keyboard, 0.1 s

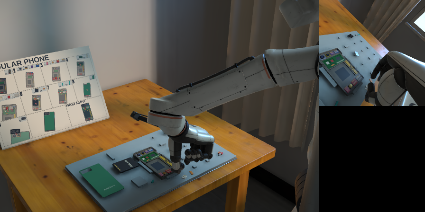R 79 716 995, 0 100 1, 60 -1 80, 4, tips 24 48 155, 25 85 157, 8 62 105, -14 57 94, -30 56 85. Camera 1511, 0 45 89, 100 0 0

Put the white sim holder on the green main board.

> d3 s4 q1
